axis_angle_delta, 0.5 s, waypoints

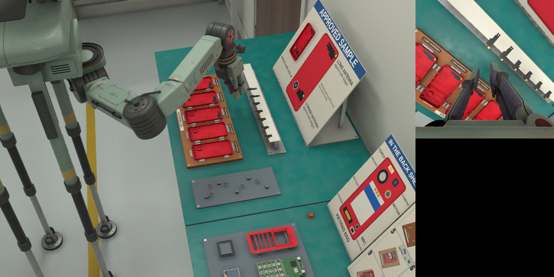R 691 -41 76, 18 9 -98, 65 -76 5, 22. Base. Camera 423 -1399 1203, 9 71 -70, 98 -17 -5

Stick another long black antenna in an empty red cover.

position: 4.3 2.6 0.4; rotation: 0.17 -0.18 -0.97 32.6
base: 0.0 0.0 0.0
